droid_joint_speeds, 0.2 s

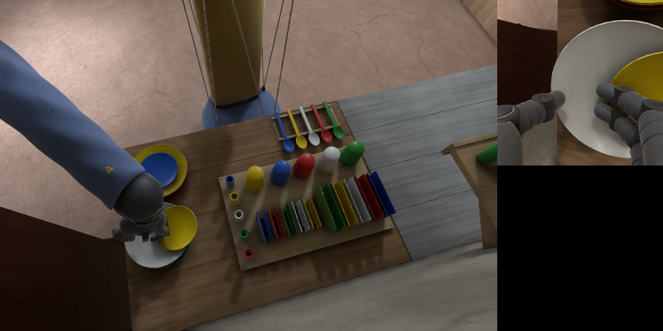R joints 91 49 -123 88 -72 -13 44, 755 -560 88, -2 -34 -94, 6 94 -34, 38, tips 0 -31 176, 15 30 179, -15 30 179. Torso joints 862. Base. Camera 984 -314 927, -37 14 -92, 33 94 1

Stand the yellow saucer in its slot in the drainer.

[0.13, -0.16, -0.04, 0.18, -0.08, 0.09, 0.29, 0.75, 0.000, 0.000, 0.000, 0.000, 0.000, 0.000, 0.000, -0.003, -0.006, -0.007, 0.000, 0.000, 0.00]
